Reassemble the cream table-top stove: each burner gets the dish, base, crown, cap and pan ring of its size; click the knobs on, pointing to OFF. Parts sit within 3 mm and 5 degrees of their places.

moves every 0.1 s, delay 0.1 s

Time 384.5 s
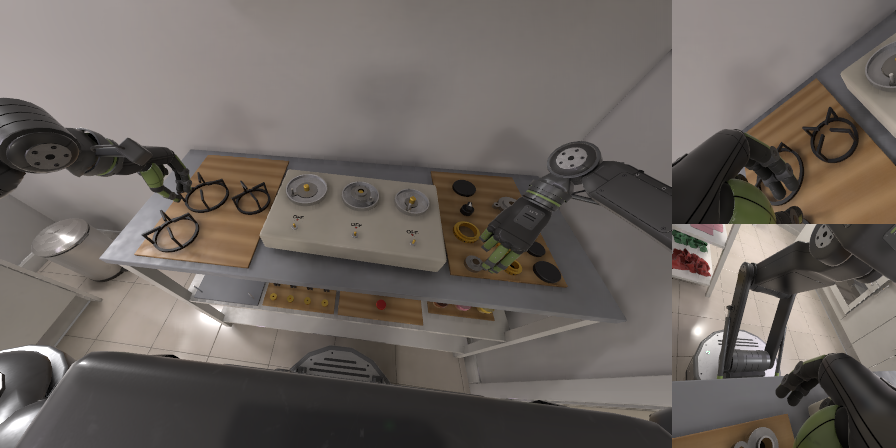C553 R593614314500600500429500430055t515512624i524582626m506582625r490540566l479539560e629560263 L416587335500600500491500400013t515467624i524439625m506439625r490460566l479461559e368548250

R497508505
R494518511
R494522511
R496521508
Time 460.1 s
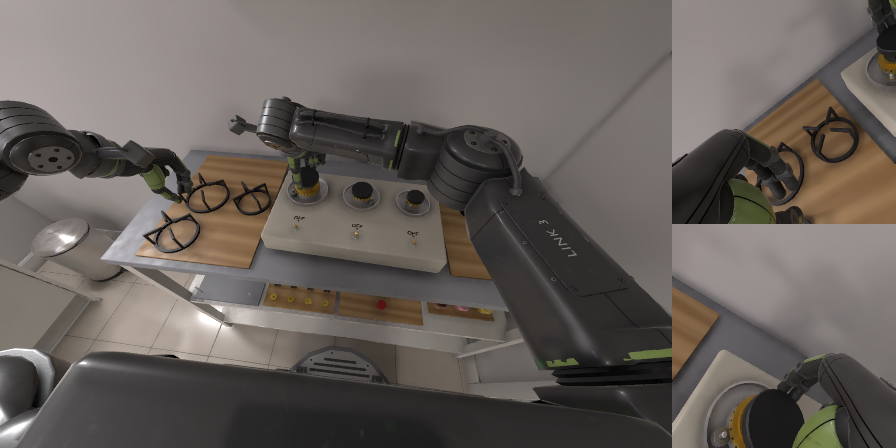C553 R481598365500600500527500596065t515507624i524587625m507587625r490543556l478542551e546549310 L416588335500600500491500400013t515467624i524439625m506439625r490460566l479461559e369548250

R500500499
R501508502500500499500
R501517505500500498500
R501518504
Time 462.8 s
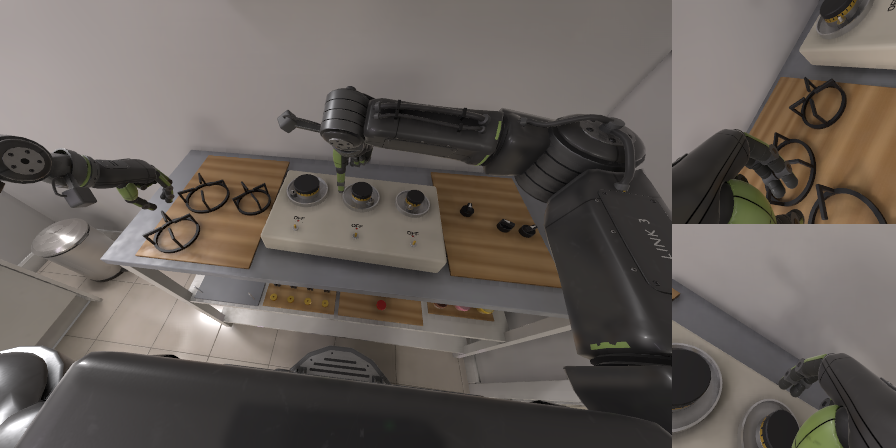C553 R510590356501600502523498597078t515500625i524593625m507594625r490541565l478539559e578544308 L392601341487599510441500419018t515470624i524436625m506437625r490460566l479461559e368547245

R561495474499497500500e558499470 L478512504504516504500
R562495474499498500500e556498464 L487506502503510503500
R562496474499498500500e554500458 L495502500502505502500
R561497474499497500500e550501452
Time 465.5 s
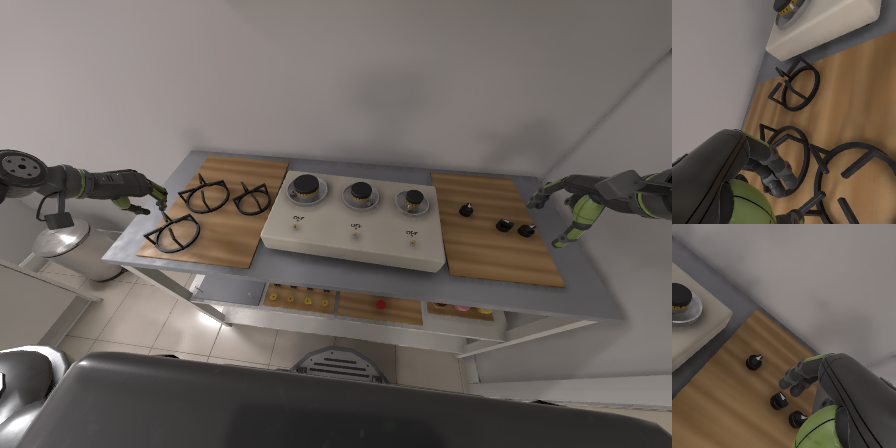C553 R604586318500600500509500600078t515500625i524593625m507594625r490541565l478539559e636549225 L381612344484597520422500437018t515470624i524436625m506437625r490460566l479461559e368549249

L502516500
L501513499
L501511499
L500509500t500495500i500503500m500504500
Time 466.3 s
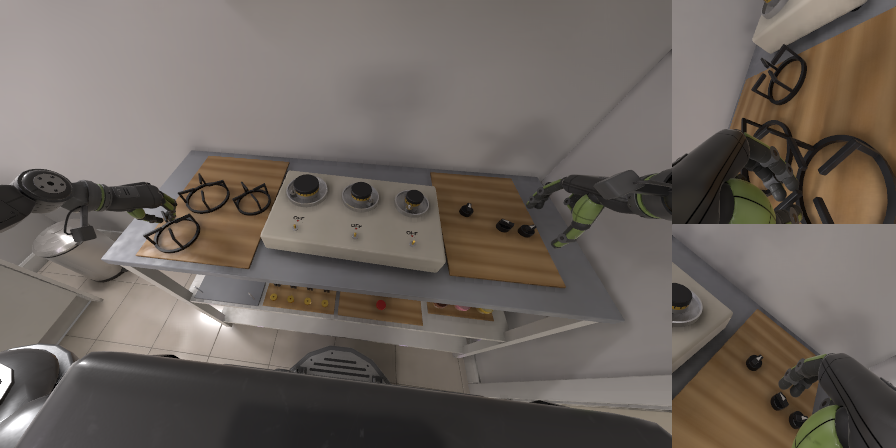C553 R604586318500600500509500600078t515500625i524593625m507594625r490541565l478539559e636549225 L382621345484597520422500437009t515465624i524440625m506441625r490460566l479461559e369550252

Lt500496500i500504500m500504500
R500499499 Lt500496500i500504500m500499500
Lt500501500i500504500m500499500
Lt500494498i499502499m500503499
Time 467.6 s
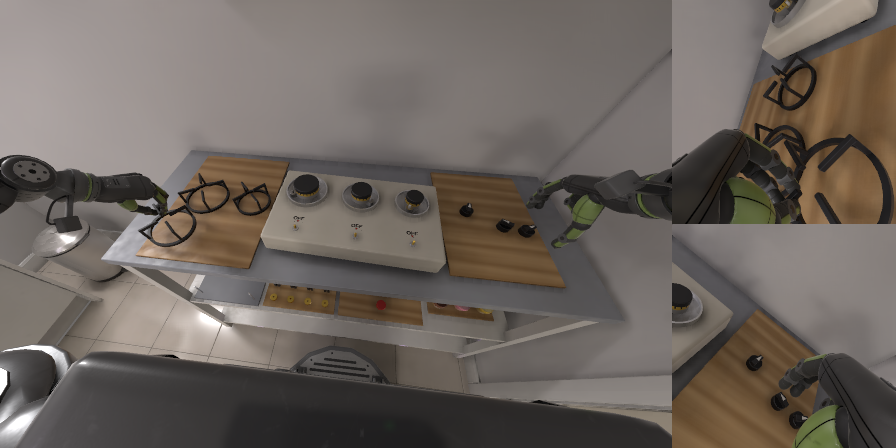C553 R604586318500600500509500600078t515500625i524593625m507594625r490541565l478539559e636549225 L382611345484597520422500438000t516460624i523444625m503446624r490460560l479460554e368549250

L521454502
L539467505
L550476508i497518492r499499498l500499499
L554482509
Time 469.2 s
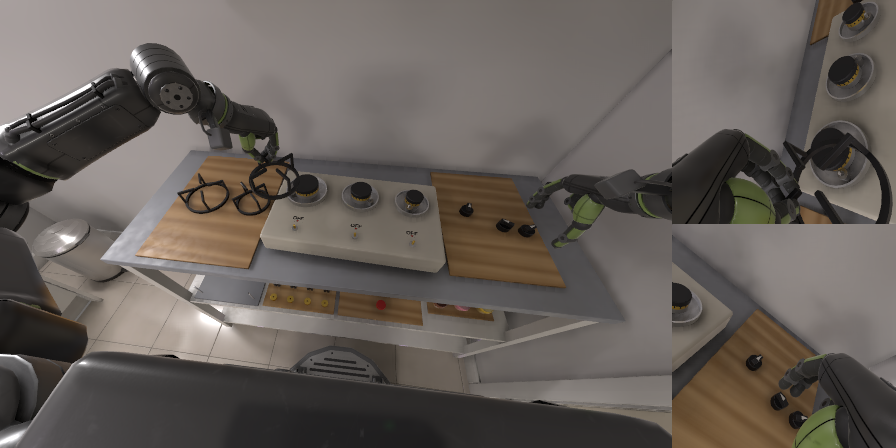C553 R604586318500600500509500600078t515500625i524593625m507594625r490541565l478539559e635549225 L461580358485597519421500439000t515459624i523443625m504446624r490457556l478458551e388551295

L556495508e543494534
L556496507t500468483e543494530
L555498507e544495526
L554499507501501499500e547495523
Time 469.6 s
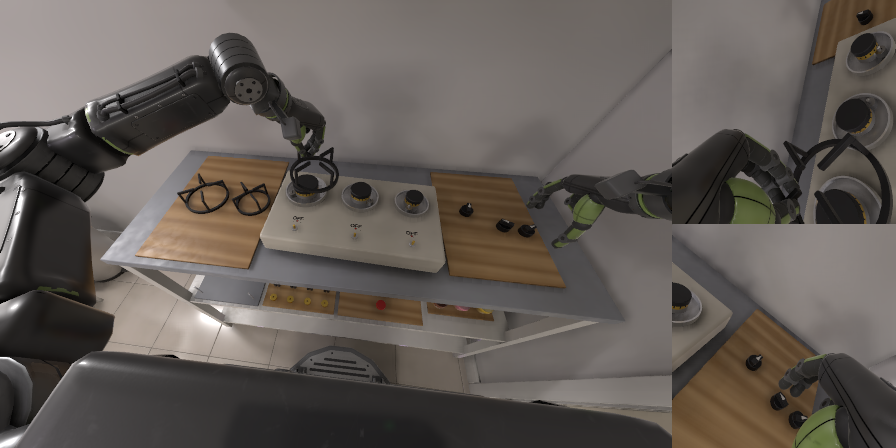C553 R604586317500600500509500600078t515500625i524593625m507594625r490541565l478539559e635549225 L485579362485597519421500439000t515459624i523443625m504446624r490457556l478458551e405549310

L554502507
L551507507
L536516505
L520524502
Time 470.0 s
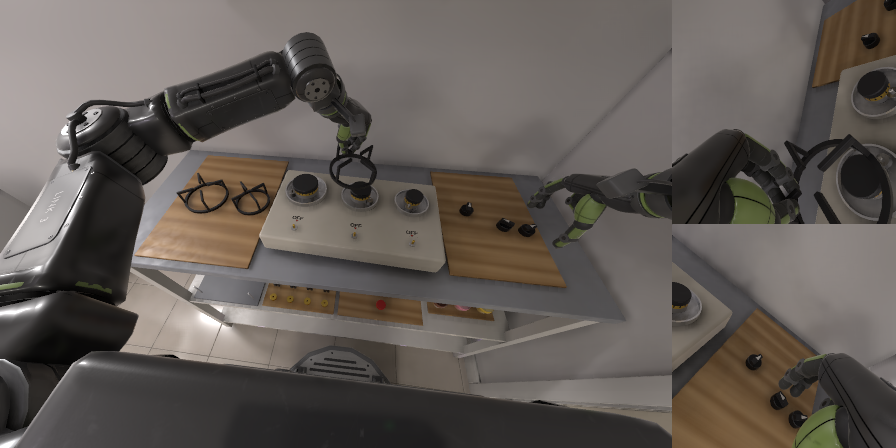C553 R604585317500600500509500600078t515500625i524593625m507594625r490541565l478539559e635549225 L509581366485597520420500440000t515459624i523443625m504446624r490457556l478458551e425547318

L506522501
L500515499
L498506499t500469484i497519491m501515492
L499500499
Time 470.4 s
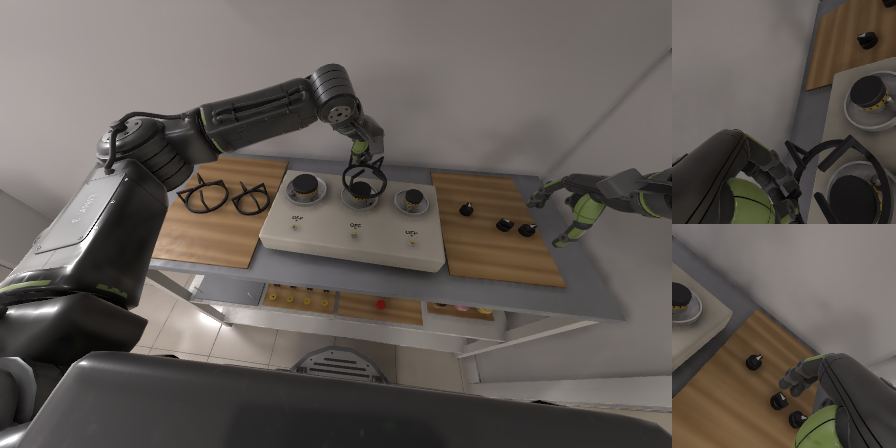C553 R604585317500600500509500600078t515500625i524593625m507594625r490541565l478539559e635549225 L515590367485597520420500440000t515459624i523443625m504445624r490457556l478458551e430552319

hold
Lt500468483i496517492m497514493
Li496515493
hold
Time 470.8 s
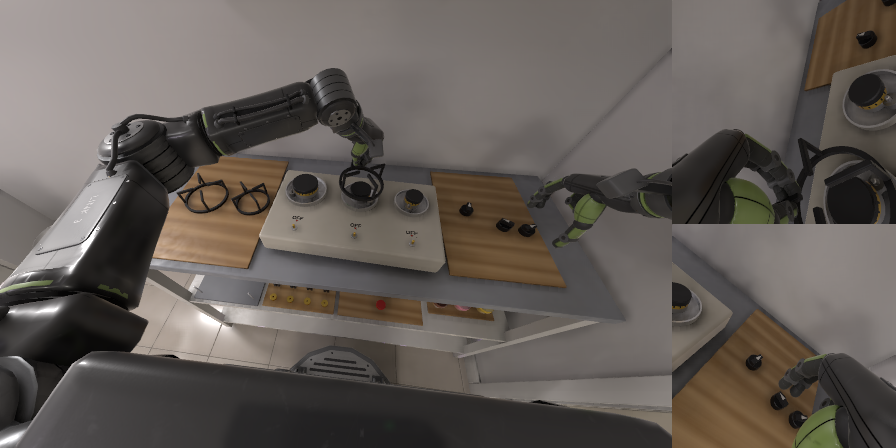C553 R604585317500600500509500600078t515500625i524593625m507594625r490541565l478539559e635549225 L515590367486597520420501440000t511460624i523447624m509444625r490457556l478458551e430553320

L497498498t506469484m498518490
L497498498
hold
hold
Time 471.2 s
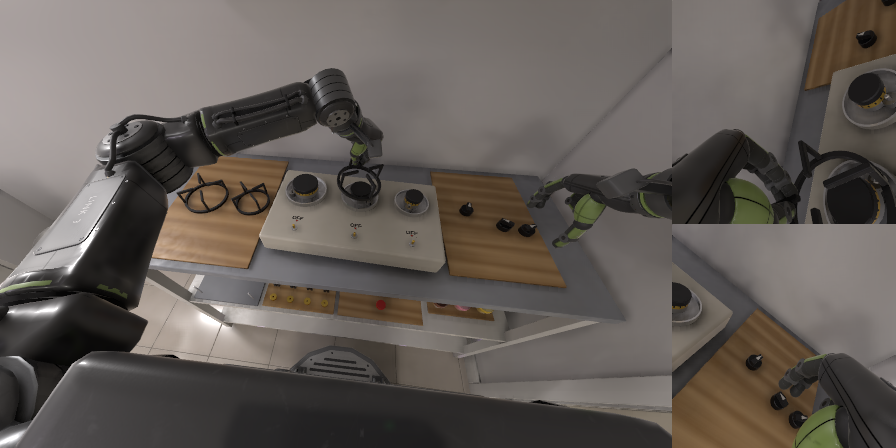C553 R604585317500600500509500600078t515500625i524593625m507594625r490541565l478539559e635549225 L514590367486597520420501440000t510459623i520446624m507444625r490457556l478458551e430553319

L497509498495492495500t507469484
L496518496491485491500
L497520497493488493500
L499514498
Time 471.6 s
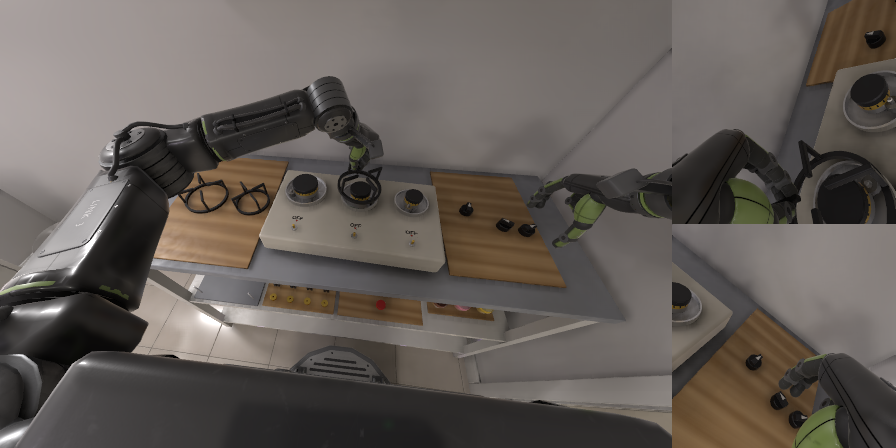C553 R604585317500600500509500600078t515500625i524593625m507594625r490541565l478539559e635549225 L514595366490599512427501431000t510459623i520446624m507444625r490457556l478458551e428556319

L499510499t508468484
L499508499
L497506500
L496505501
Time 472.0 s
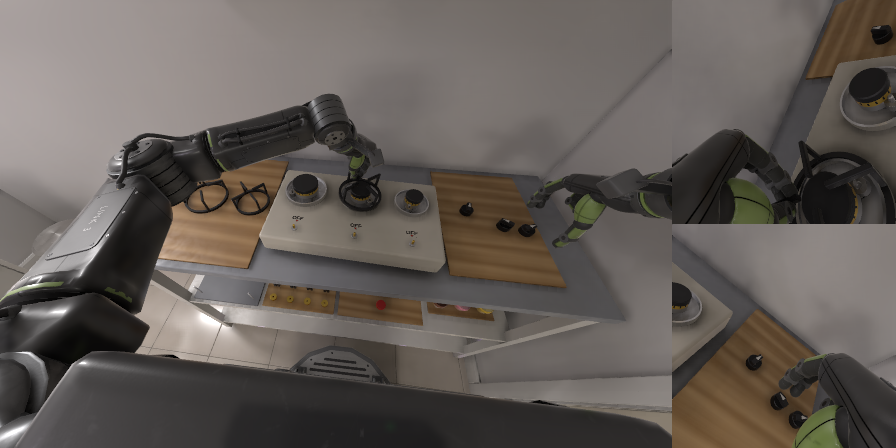C553 R604585317500600500509500600078t515500625i524593625m507594625r490541565l478539559e635549225 L514601366492599510430502429000t511459623i520446624m507444625r490457556l478458551e428560319

L495505502m497519489
L495505501e498501499
Le498500499
L498499500t508468483
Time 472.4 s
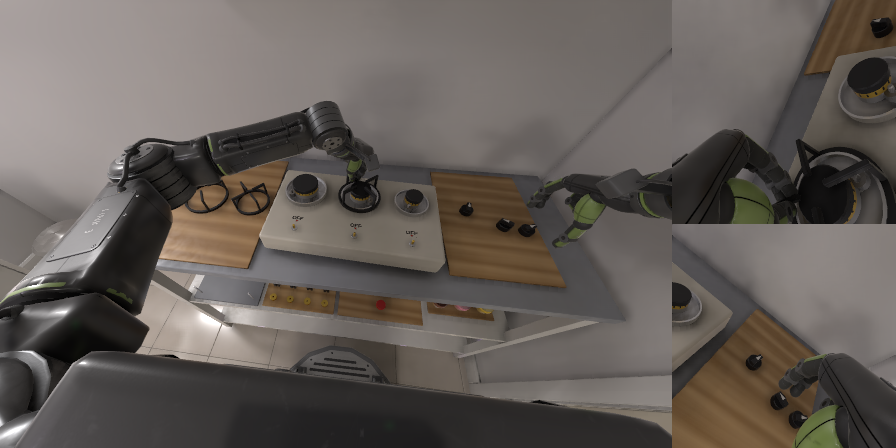C553 R604586317500600500509500600078t515500625i524593625m507594625r490541565l478539559e635549225 L512604367492599510430502429000t511460624i520446624m508444625r490457556l478458551e427561318

L499499500
hold
L499498500
L499492499
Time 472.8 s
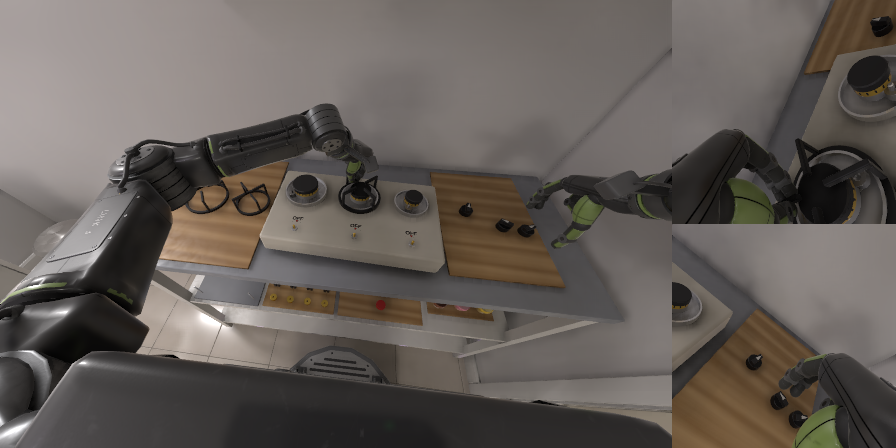C553 R604586317500600500509500600078t515500625i524593625m507594625r490541565l478539559e635549225 L512604367492599510430502429000t512460624i520446624m508444625r490457556l478458551e427562318

L499485499t509467483m497519489
L499477499
L498472499
L499474498501502500500
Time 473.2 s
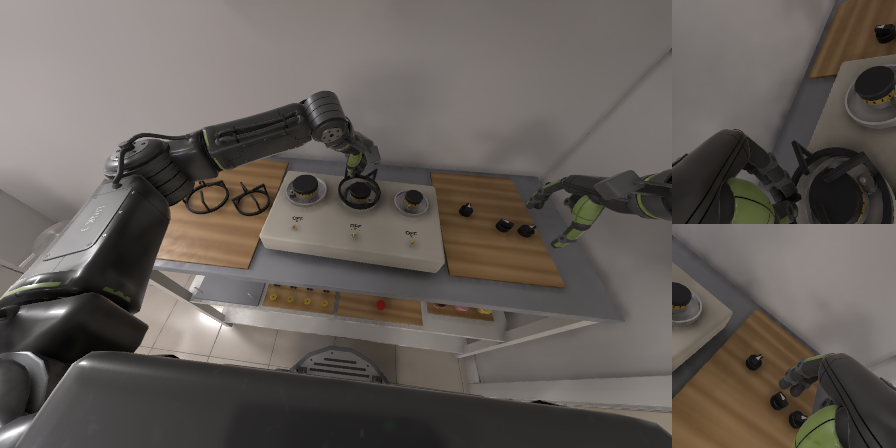C553 R604586317500600500509500600078t515500625i524593625m507594625r490541565l478539559e635549225 L512598367492599510430502429000t513460624i520445625m506445625r490457556l478458551e427559318

L501479498502504502500i500518492m499516491e504487502
L503487499503506504500e505487502
L504494499505509506500t504467483i501519491m499514492
L503498498505509505500
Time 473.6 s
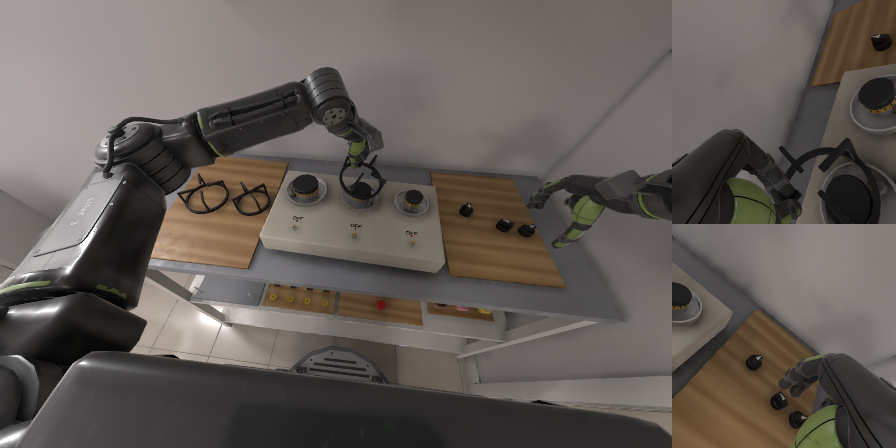C553 R604586317500600500509500600078t515500625i524593625m507594625r490541565l478539559e635549225 L513591367489598514425501434000t517461624i518445625m507448624r490457556l478458551e428553319

L502498498503506503500
L500499498502503502500t501466482i498514493
Li497511495m498515491
L499498499
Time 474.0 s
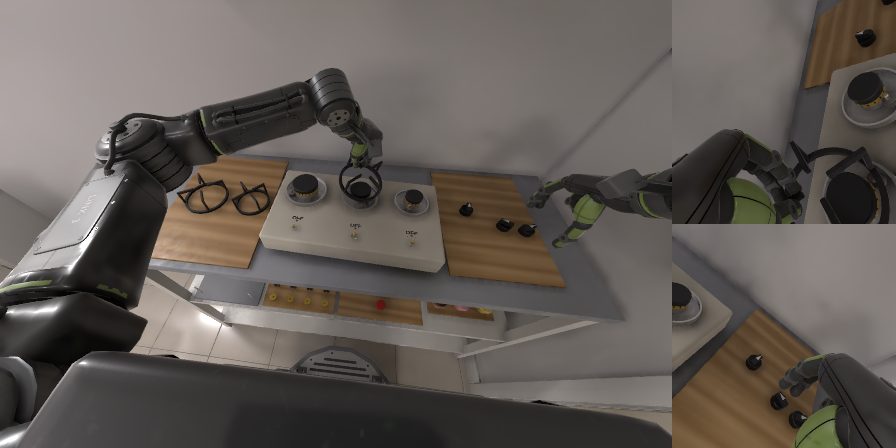C553 R604585317500600500509500600078t515500625i524593625m507594625r490541565l478539559e635549225 L514591367485597520420500440000t516461624i525446625m507446624r490457556l478458551e430552319

hold
Li497513494m496517489
hold
hold
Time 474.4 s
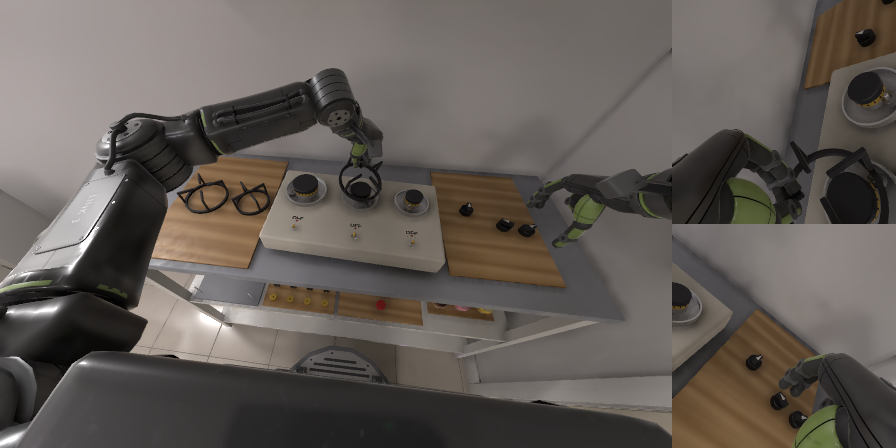C553 R604585317500600500509500600078t515500625i524593625m507594625r490541565l478539559e635549225 L514591367485597520420500440000t516461624i525445625m508446624r490457556l478458551e430552319

Li496512495m497516491
hold
hold
L498505494494502496500i497514494
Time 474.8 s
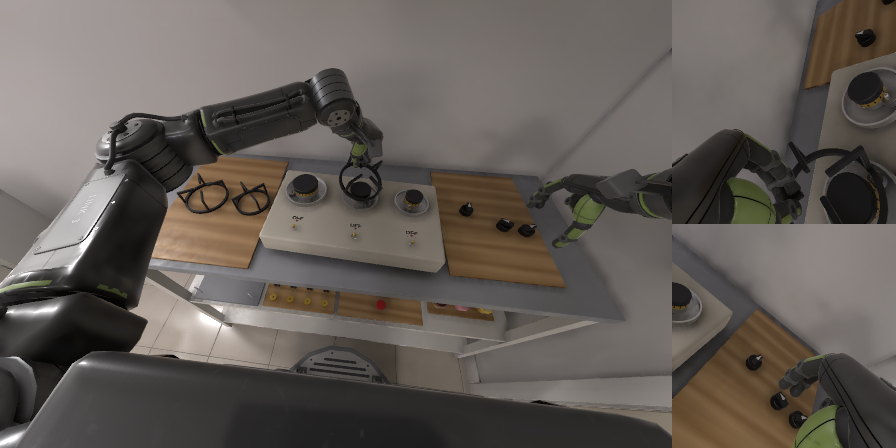C553 R604585317500600500509500600078t515500625i524593625m507594625r490541565l478539559e635549225 L514591367485597520420500440000t516460624i523445625m508446624r490457556l478458551e430552319

L496511490489504492500
L496514492492503494500
L497512496
L500510498
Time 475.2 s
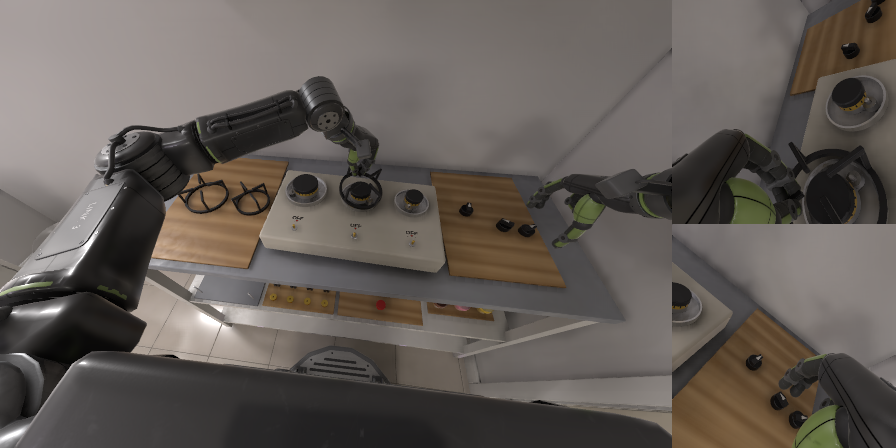C553 R604585317500600500509500600078t515500625i524593625m507594625r490541565l478539559e635549225 L514596364493599510418500443000t516460624i524445625m508446624r490457556l478458551e427556318

L500508499
L498509501
L495509504
L494509505
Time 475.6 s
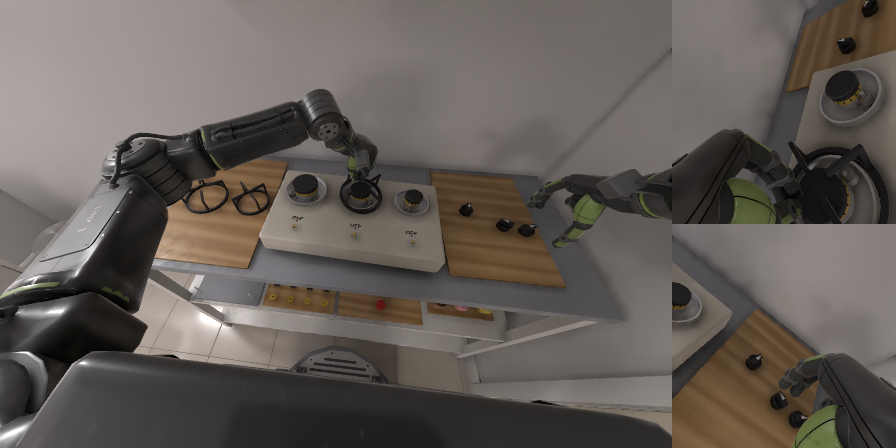C553 R604586317500600500509500600078t515500625i524593625m507594625r490541565l478539559e635549225 L513601364493599510418500443000t516460624i524445625m508446624r490457556l478458551e426559318

L495509505
L496507503
L498502500
L499499499t501467483m497517489
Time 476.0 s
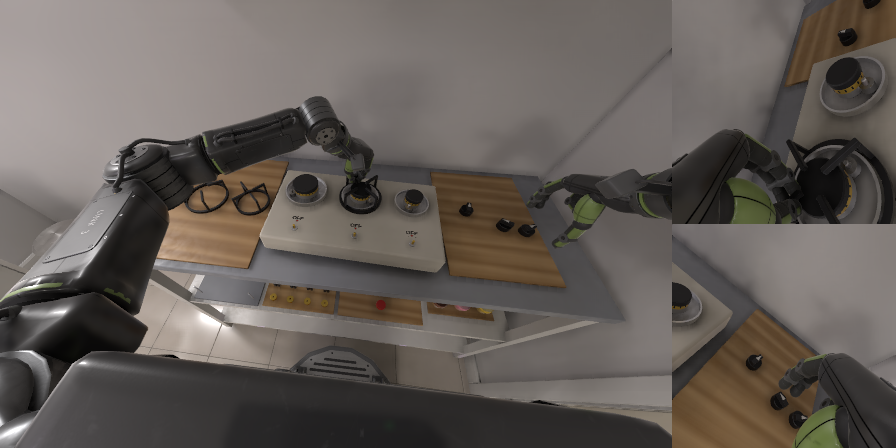C553 R604585317500600500509500600078t515500625i524593625m507594625r490541565l478539559e635549225 L512604366493599510418500443000t516460624i524445625m508446625r490457556l478458551e426561318

hold
hold
L499499500500502500500m500514492
L499499500500504500500
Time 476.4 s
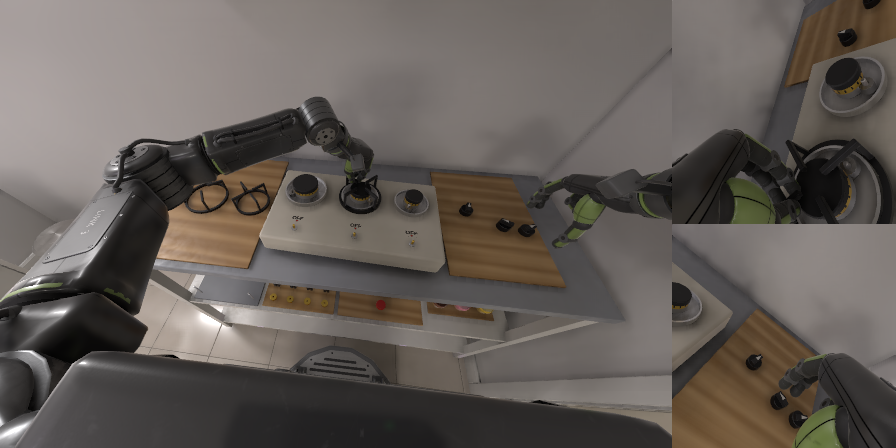C553 R604585317500600500509500600078t515500625i524593625m507594625r490541565l478539559e635549225 L512604366493599510418500443000t515460624i523445625m504446624r490457556l478458551e426561318

L500498500501503500500
Lt501475489i498510496m501510495
Lt500491497i499504499m501504499
Lt500501500i500499500m500499500
Lt500503500i500497500m499497500
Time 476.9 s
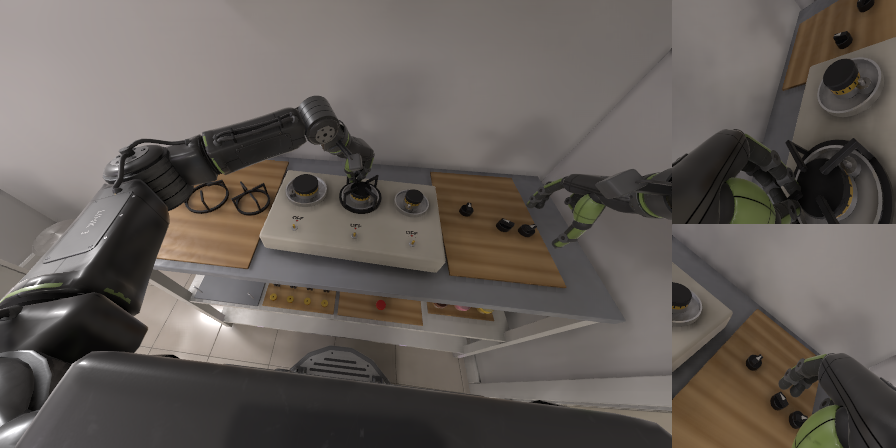C553 R604585317500600500509500600078t515500625i524593625m507594625r490541565l478539559e635549225 L512604367493599511416500446001t516461624i523444625m505446625r490457556l478458551e426561318

Lt500504500i500495500m499495500
Lt500506500i500494500m500494500r500502503l500502503
Li500497500m501496500r500501503l501503505
Lt500503500m502498500r500502506l501503505
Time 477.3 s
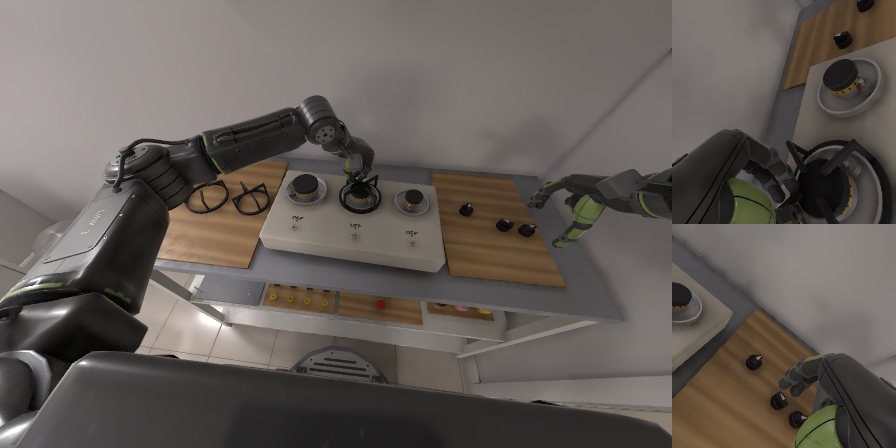C553 R604585317500600500509500600078t515500625i524593625m507594625r490541565l478539559e635549225 L512604367493599511416500446010t515465624i523440625m504441625r490457556l478458551e426561318

Lr500501504l501501505
hold
Lr500500502l500500503
Lr500500502
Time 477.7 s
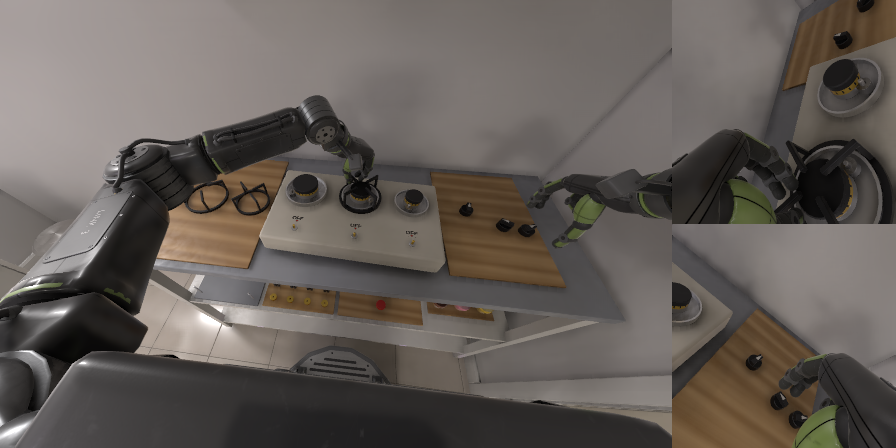C553 R604585317500600500509500600078t515500625i524593625m507594625r490541565l478539559e635549225 L512604367493599511416500446015t515468624i523439625m506439625r490459562l479461558e426561318

Lr500500502
L498498499t500501500i500498500m500498500r500500502
L498491499
L496482499
L482476501500501500500r500501501
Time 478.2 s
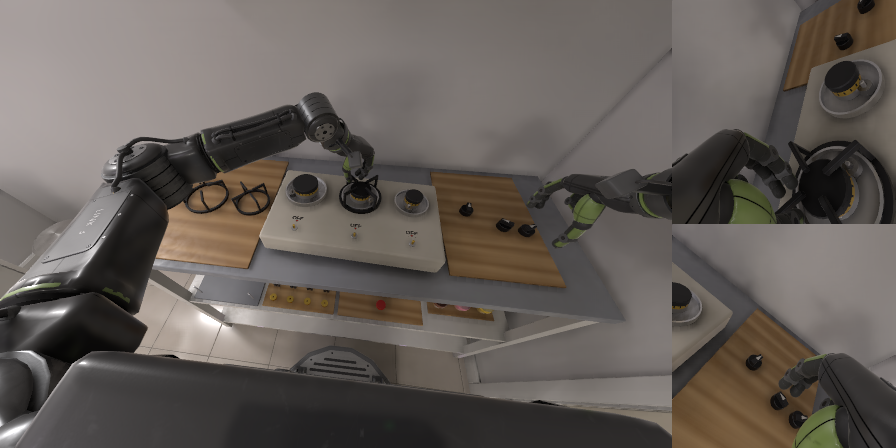C553 R604585317500600500509500600078t515500625i524593625m507594625r490541565l478539559e635549225 L512601367493599511416500446017t515469624i523437625m506437625r490459565l479461559e426561318

L465475504e474487493
L449483506501501501500e464490488
L438494507502502501500e458499482
L434501508502502501500e457503478
